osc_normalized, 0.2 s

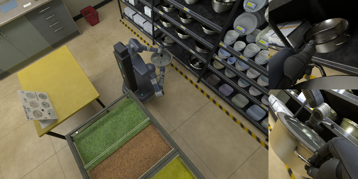R 388 -95 352, 44 38 -82, 55 60 57, 0, tips 15 45 123, 24 49 125, 5 43 121, -10 43 56, -22 42 51. L 688 181 319, 33 -1 -94, -64 -73 -22, 0, tips 58 -99 78, 23 -55 89, 5 -55 84, -12 -51 83, -29 -52 77. Base. Camera -536 -997 2163, 20 44 -88, 78 -61 -13

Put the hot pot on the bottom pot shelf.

[0.001, 0.003, -0.110, 0.000, 0.000, 0.000, 1.00, 0.000, 0.000, 0.000, -0.001, -0.004, -0.006, 0.000, 0.000, 0.000, 0.000, 0.000, 0.000, 0.000, 0.000, 0.000, -0.001, -0.001, -0.113, 0.000, 0.000, 0.000, 1.00, 0.000, 0.000, 0.000, 0.000, 0.000, 0.000, 0.000, 0.000, 0.000, 0.000, 0.000, 0.000, 0.000, 0.000, 0.000, 0.000, 0.000, 0.000]
